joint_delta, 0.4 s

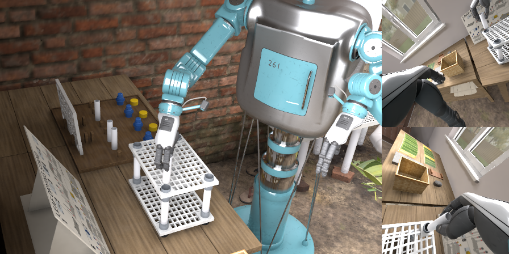R joints 60 7 -35 69 27 -77 11, 638 -91 263, -2 -1 -100, 94 33 -3, 13, tips 16 32 124, 22 62 125, 4 56 125. L joints 20 43 -6 144 37 -107 38, 387 272 310, 0 0 -100, -100 0 0, 96, tips 15 12 123, 21 -106 124, 4 -106 125. Torso joints 357. Base. Camera 1481 524 1037, -71 -46 -53, -58 81 7

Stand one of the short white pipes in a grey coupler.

R497493500478500523492488t500504499i499496499m500498499 L499500501500501500500500 B500500500
